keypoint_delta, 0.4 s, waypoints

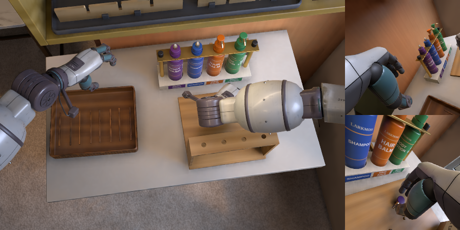R 180 1143 444, 2 100 2, 69 -3 72, 31, tips 21 33 153, 30 84 155, 6 85 154. L -220 927 469, 18 95 26, -54 31 -78, 67, tips 22 -14 153, 30 -102 155, 6 -102 154. Base. Camera 1195, 0 94 34, 100 0 0

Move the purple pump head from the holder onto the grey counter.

R501515501497500497503500504t500500500i500500500m500498500 L500499500t500500500i500499500m500499500 B500500500
